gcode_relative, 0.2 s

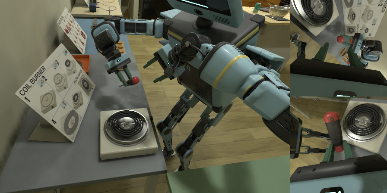R 424 -86 194, -26 59 -76, 96 21 -17, 27. L 393 42 309, 27 -61 -75, 31 -68 67, 58. Base. Camera 762 506 681, -46 -61 -64, -84 54 8

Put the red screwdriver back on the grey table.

T1 G91 G1 X-9.4 Y-43.6 Z-13.8 A-10.8 B6.4 C-15.5 S1.2
T2 G91 G1 X-0.2 Y1.1 Z0.2
